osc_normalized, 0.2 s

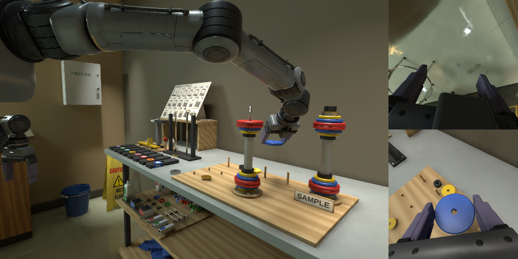R 452 -786 180, 73 14 -67, 19 -98 0, 70. L 278 160 22, 0 0 -100, 0 -100 0, 94. Base. Camera -391 -611 309, 98 15 -12, 16 -99 1

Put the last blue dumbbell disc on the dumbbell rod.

[-0.060, -0.027, 0.227, 0.012, 0.000, -0.170, -0.28, 0.000, 0.000, 0.000, 0.000, 0.000, 0.000, -1.00, 0.000, 0.000, 0.000]
